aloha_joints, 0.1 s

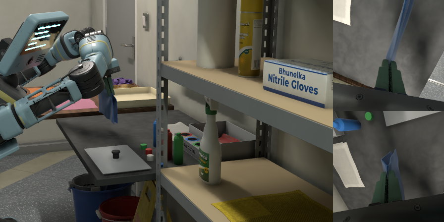R joints 153 6 -79 77 96 -102 162, 554 21 197, 26 1 -96, -96 -1 -26, 3. L joints 151 41 -78 98 -83 106 149, 556 213 195, 26 1 -96, -96 -1 -26, 3. Torso joints 201. Base. Camera 66 -1912 576, 34 91 -22, 94 -35 1
[2.639, 0.712, -1.354, 1.704, -1.443, 1.854, 2.595, 0.02, 2.674, 0.103, -1.386, 1.347, 1.681, -1.788, 2.834, 0.02, 0.201, 0.000, 0.000, 0.000]

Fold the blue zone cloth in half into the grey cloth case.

[2.659, 0.728, -1.369, 1.707, -1.440, 1.845, 2.581, 0.00, 2.683, 0.081, -1.388, 1.322, 1.673, -1.789, 2.830, 0.00, 0.202, 0.000, 0.000, 0.000]
